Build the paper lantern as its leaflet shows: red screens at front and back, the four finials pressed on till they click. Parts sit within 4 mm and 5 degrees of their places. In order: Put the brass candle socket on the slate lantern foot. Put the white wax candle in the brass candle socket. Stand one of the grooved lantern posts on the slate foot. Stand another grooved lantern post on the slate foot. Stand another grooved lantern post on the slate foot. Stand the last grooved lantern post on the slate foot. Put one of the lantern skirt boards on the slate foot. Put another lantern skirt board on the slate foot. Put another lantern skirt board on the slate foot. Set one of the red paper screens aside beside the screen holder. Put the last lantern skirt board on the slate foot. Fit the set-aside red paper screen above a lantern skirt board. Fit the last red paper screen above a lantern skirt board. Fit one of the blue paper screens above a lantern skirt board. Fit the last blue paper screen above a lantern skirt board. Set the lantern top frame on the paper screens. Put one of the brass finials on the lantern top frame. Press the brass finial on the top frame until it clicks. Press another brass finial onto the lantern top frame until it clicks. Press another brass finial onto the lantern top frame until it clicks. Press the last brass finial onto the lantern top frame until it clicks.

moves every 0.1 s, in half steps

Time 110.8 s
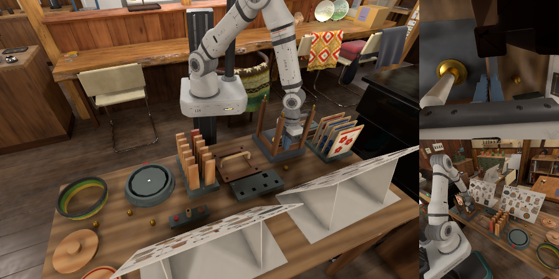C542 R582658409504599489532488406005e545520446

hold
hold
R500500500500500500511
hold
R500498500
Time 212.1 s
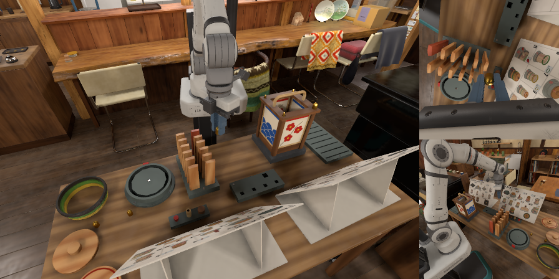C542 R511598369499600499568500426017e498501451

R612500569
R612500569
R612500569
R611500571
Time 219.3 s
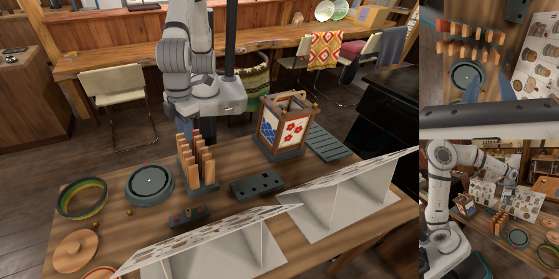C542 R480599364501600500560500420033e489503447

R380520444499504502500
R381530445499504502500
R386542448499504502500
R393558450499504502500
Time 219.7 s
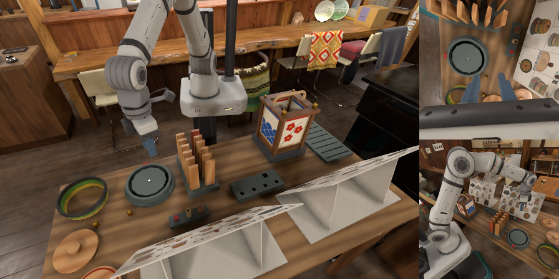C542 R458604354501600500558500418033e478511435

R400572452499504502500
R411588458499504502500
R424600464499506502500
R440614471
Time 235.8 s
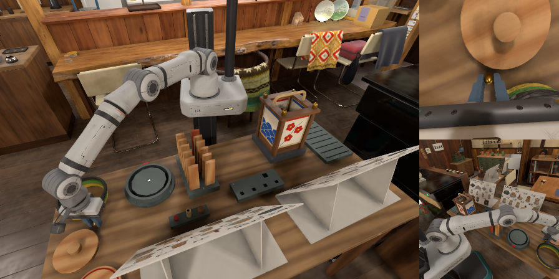C542 R402669329500600501400500498017e445578405

R500470500
R502440501
R503402502
R509376505
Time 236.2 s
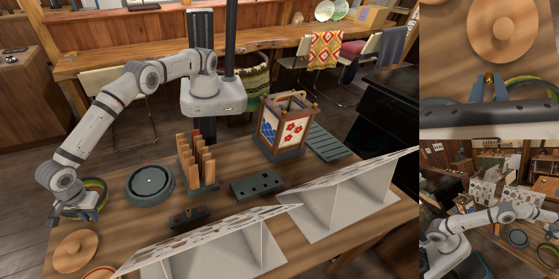C542 R403657330500600500400500498017e446570406

R514364508
R521364515
R533368522
R545372527
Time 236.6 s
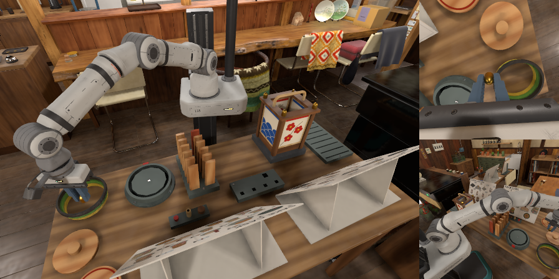C542 R407629332500600500400500498017e451549412

R558378535
R570388542
R584402550
R594418556
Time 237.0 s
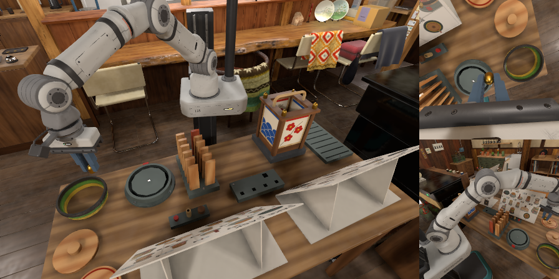C542 R422605341499600500400499498017e461527423

R605436563
R612450567
R615464569501500498500
R617478570
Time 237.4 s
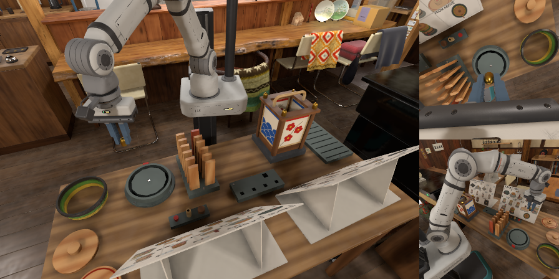C542 R444594355499600500400499498017e475509439

R618490571
R620496572
R622498573
R622500573
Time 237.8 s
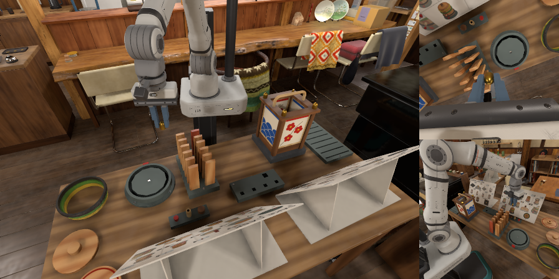C542 R469593370499600500400499498017e486500455

R620500572
R620500572
R620500572
R622500573
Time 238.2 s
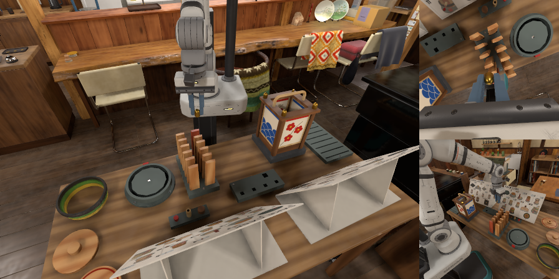C542 R491593384499600500400499498017e494495470

R622500573
R620500572
R620500572
R622500573
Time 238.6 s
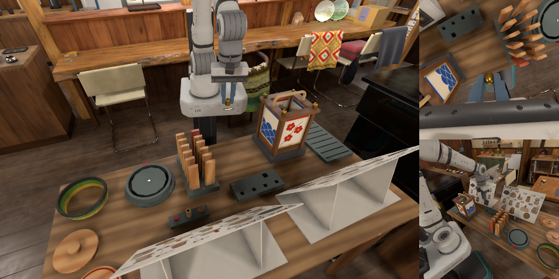C542 R516593399499600500400499498017e497493481

R623500571
R623502571
R622502573502500497500
R624500574
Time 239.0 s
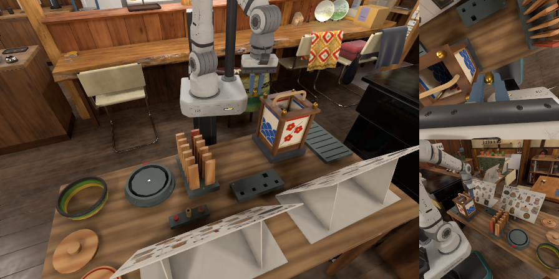C542 R545593417499600500400499498017e498492485

R624500574
R624500574
R622502573
R620504572
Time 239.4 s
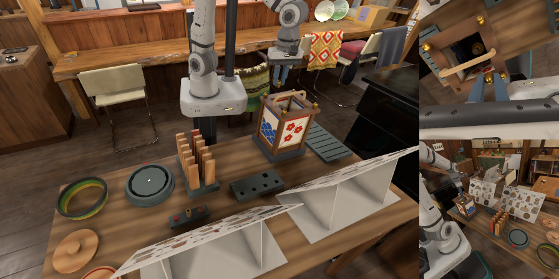C542 R567593430499600500400499498017e505493483

R613514568
R600526560
R570538539
R539542521
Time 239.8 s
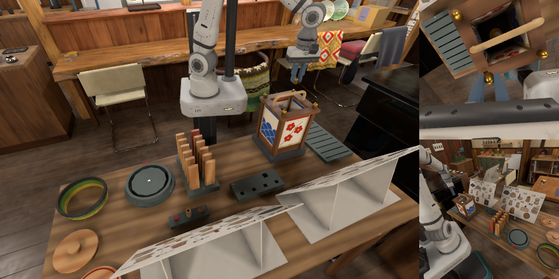C542 R589597444499600500400499498017e516495481

R518532509
R507518504
R502508501
hold
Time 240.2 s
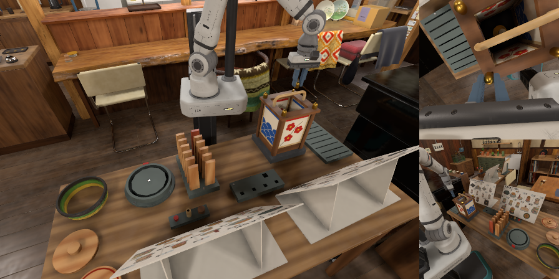C542 R591602445500600500400500498017e520496479

hold
hold
R496504507
R493510512
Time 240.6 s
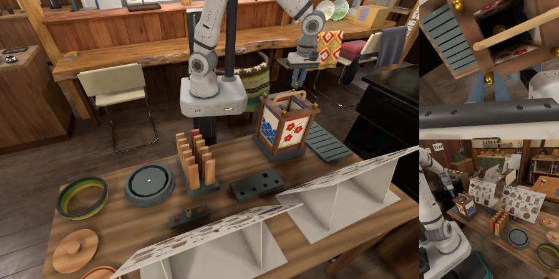C542 R591603446500600500400500498017e519496480

R495510513
R497508510
R497508505
R499512502
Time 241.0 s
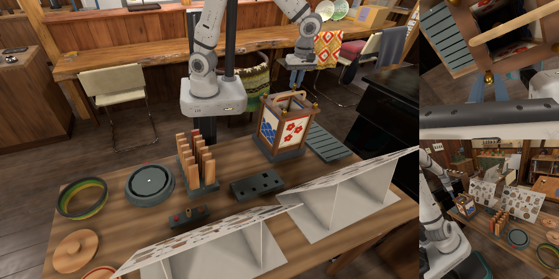C542 R590605448500600500400500498017e519496480

R500516500
R500518500
R500518500
R500518500
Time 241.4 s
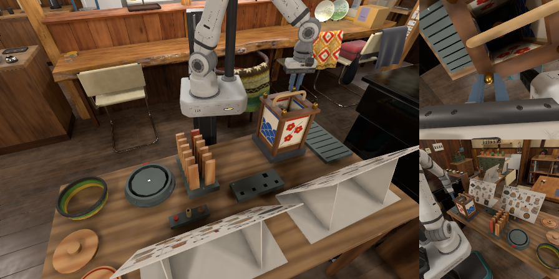C542 R590608448500600500400500498017e521497479

R500514500
R500518500
hold
hold
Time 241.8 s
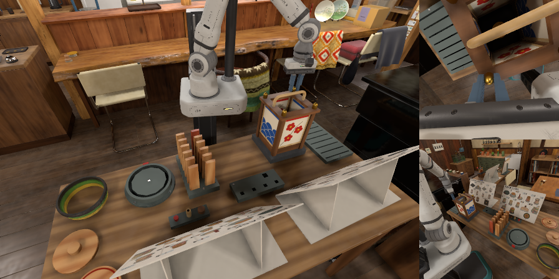C542 R590609448500600500400500498017e522497479

hold
R498508499
R498502499
R500496500
R499492502
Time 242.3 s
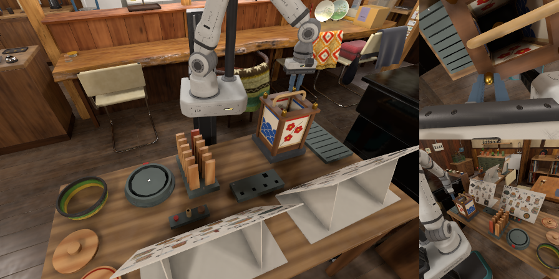C542 R590609447500600500400500498017e521497479

hold
hold
hold
R500500500
R500504500
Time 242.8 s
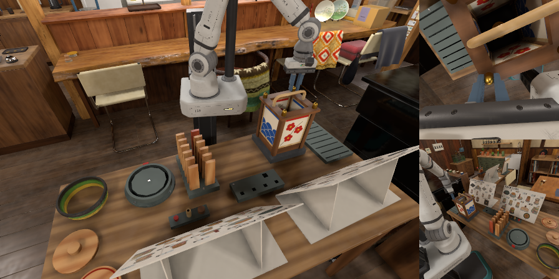C542 R590608448500600500400500498017e521497479

R500504500
hold
hold
R500500500500500500513
hold
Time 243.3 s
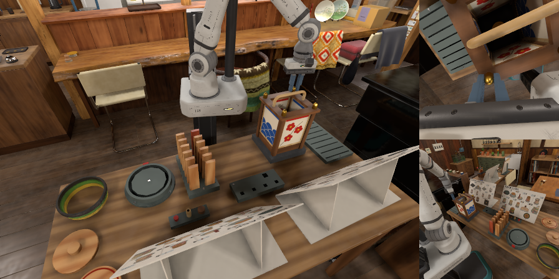C542 R590609448500600500400500498017e521497479

R500498500
hold
hold
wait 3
R500476500
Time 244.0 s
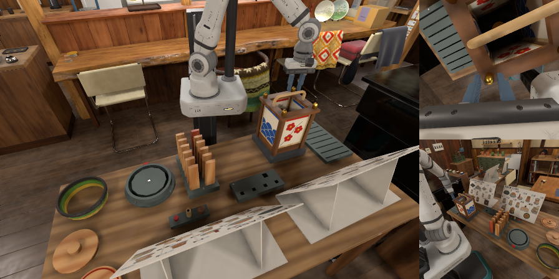C542 R590609448500600500400500498030e521497479

R500450500
R495424497
R492412490
R486414477
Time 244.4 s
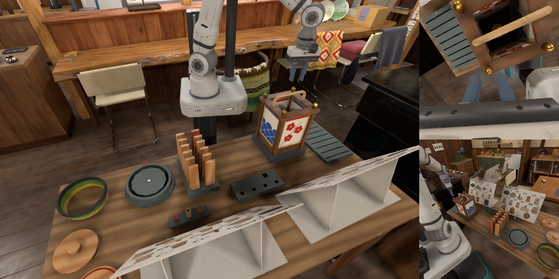C542 R589594447500600500400500498030e514495482

R478426463
R470444449
R463462441
R467480446
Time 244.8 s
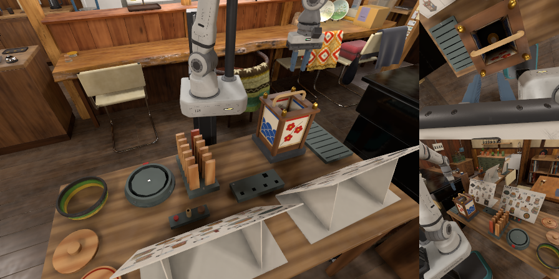C542 R584583439500600500400500498030e508494483

R475492460
R487498476
R494500487
R496500495
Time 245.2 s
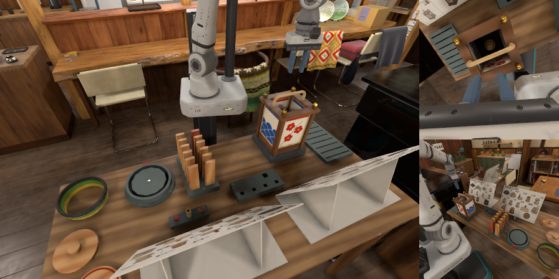C542 R580581431500600500400500498030e508494482

R498500499
hold
hold
hold
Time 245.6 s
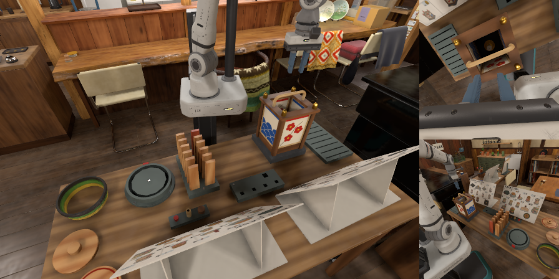C542 R580581431500600500400500498030e508494482

hold
hold
hold
hold
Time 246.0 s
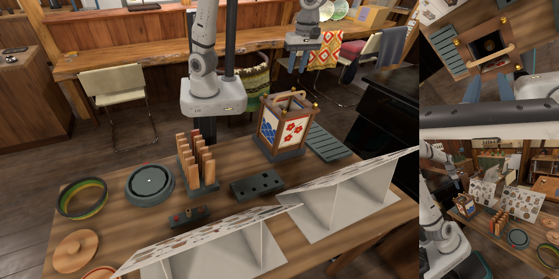C542 R580581431500600500400500498030e508494482

done
